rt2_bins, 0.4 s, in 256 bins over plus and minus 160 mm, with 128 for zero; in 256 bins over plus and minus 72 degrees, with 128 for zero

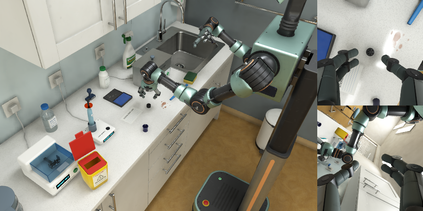R 465 -107 374, -17 99 0, -63 -11 77, 44, tips 0 -31 145, 12 31 147, -12 30 147. L 619 136 90, 15 -24 -96, -94 -34 -6, 46, tips 0 32 145, 12 -31 146, -12 -31 146. Camera -75 1165 1142, 39 -63 -67, -84 -55 4

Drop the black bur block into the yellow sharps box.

0 128 128 128 128 128 128 165 128 128 128 128 128 128 128 128 128 127 128 97 128 128 128 162 128 128 128 128 128 128 128 128 128
